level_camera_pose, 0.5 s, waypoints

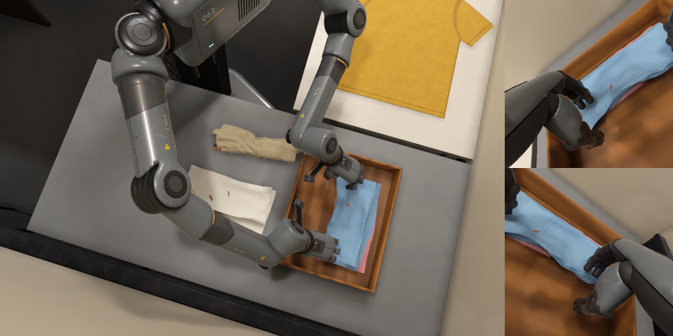R 191 1114 14, 1 100 7, 94 1 -33, 50, tips 17 13 124, 27 80 125, 6 80 125, -16 80 121. L 260 1111 193, -3 100 -6, -94 0 33, 50, tips 17 -14 123, 27 -80 125, 6 -80 125, -16 -80 121. Base. Camera 1165, 0 98 20, 100 0 0
R548779254501600507594501467050t500500500i500500500m500500500r500500500 L565778298497600494406500533050t500500500i500500500m500500500r500500500 B500500500

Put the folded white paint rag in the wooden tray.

R536758258516599501590486458050t500499500m500499499 L552758305510599488410514542050
